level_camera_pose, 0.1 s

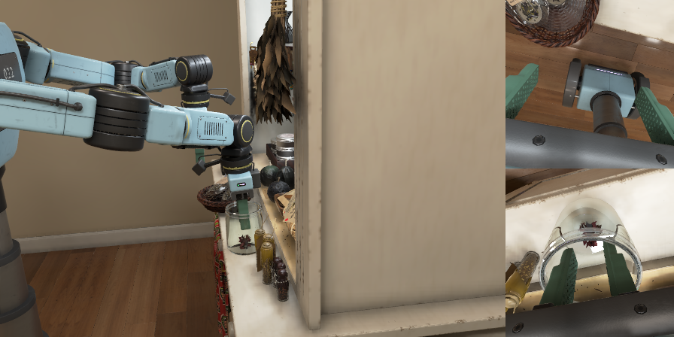R -36 439 981, 7 100 2, -13 -1 99, 29. L -147 328 1156, -1 100 0, 13 0 -99, 102. Camera 485, -1 31 95, 100 4 0
R491610495507600502487499599029 L463582539499600500513500401102

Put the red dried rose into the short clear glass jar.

R490598495507600501487499599029
